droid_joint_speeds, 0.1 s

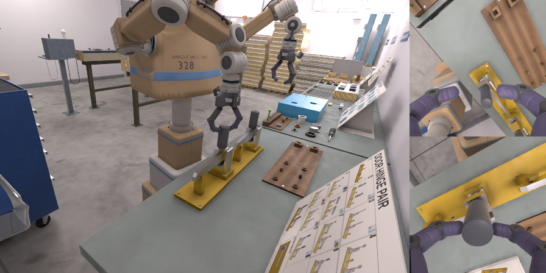R joints 115 6 -118 96 -62 21 107, 384 -112 1006, -1 -1 -100, 29 96 -1, 33, tips 0 -25 130, 0 24 130. L joints 142 36 -125 112 -74 36 -42, 355 291 1140, 0 0 -100, 93 -36 0, 46, tips 0 32 130, 0 -31 131. Torso joints 564. Base. Camera 829 -672 1311, -63 65 -42, 69 72 8

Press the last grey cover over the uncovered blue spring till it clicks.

[0.01, -0.03, -0.08, 0.01, 0.10, 0.00, -0.65, 0.86, 0.000, 0.000, 0.000, 0.000, 0.000, 0.000, 0.00, 0.00, 0.00, 0.00, 0.00, 0.00, 0.00, 0.63, 0.000, 0.000, 0.000, 0.000, 0.000, 0.000, 0.000, 0.000, 0.000, 0.00]
